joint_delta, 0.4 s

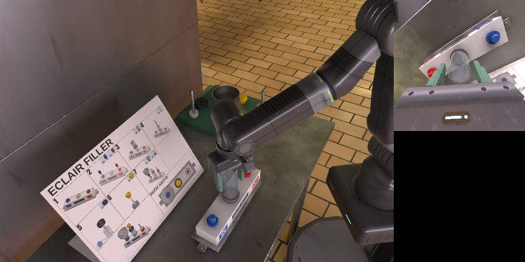R joints -9 30 87 0 63 74, 534 14 966, 0 0 -100, 91 42 0, 61. Torso joints 418. Camera 625 575 1668, -2 -74 -67, -99 8 -7

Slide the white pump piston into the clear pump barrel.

R536465453492574451500
